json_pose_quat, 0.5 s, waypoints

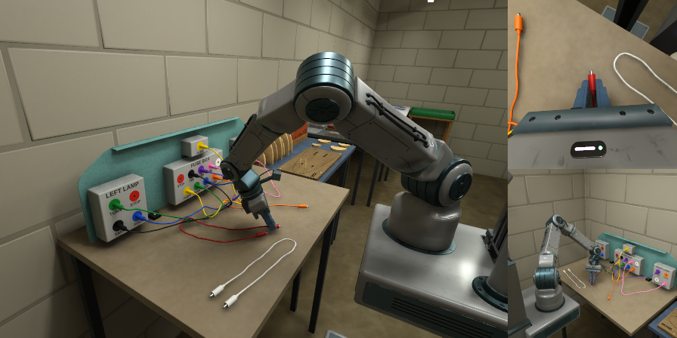R 440 57 26, -42 -28 -87, -56 83 0, 12. Base. Camera 173 723 492, 42 -83 -37, -88 -46 4
{"arm": {"position": [0.440, 0.057, 0.026], "rotation": [0.248, 0.282, -0.924, 0.075], "gripper": 0.012}, "base": [0.000, 0.000, 0.000]}

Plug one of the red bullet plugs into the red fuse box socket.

{"arm": {"position": [0.491, 0.068, 0.084], "rotation": [0.214, 0.546, -0.796, 0.147], "gripper": 0.000}}
